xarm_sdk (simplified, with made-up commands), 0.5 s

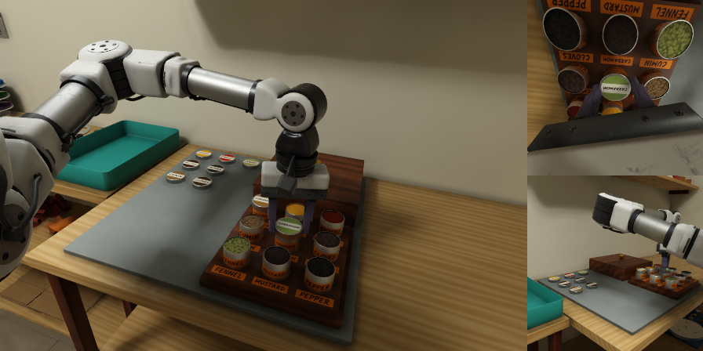R 567 -276 945, 0 0 -100, -31 95 0, 52. Base. Camera 104 -367 1302, 84 26 -48, 32 -94 5
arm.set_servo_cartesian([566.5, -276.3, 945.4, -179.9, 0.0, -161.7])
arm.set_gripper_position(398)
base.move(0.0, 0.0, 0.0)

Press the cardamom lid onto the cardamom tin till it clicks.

arm.set_servo_cartesian([567.2, -275.8, 934.7, -180.0, 0.0, -161.7])
arm.set_gripper_position(270)
base.move(-0.1, -0.2, 0.0)
